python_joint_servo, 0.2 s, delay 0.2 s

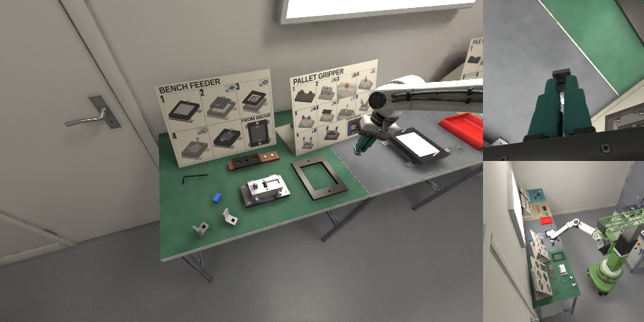R joints 69 94 -122 77 103 -60 39, 786 -423 82, 0 0 -100, 58 81 0, 9. Torso joints 517. Base. Head -22 50. Camera 514 167 573, 59 -23 -77, -37 -93 0
arm.servo_j([1.208, 1.644, -2.136, 1.342, 1.792, -1.039, 0.677])
arm.gripper.move(0.009)
torso.move(0.517)
base.move(0.000, 0.000, 0.000)
head.move(-0.377, 0.881)

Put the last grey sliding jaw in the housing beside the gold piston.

arm.servo_j([1.244, 1.743, -2.084, 1.601, 1.748, -1.059, 0.530])
arm.gripper.move(0.000)
head.move(-0.379, 0.879)
